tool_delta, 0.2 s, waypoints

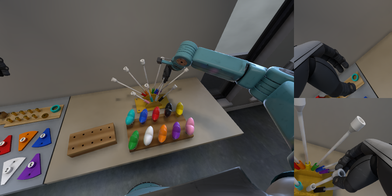R 101 391 493, -22 98 -3, 16 7 99, 12, tips 15 32 124, 23 58 125, 7 60 125. L -450 205 269, 1 100 0, 22 0 -97, 36, tips 15 -22 125, 24 -72 125, 6 -73 125. Base. Head -13 48. Camera 626, 0 74 67, 100 0 0

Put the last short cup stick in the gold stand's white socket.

R503499505500498500489t501513496i499493497m499493496 L500500500500500500499t500500500i500500500m500500500 B500500500
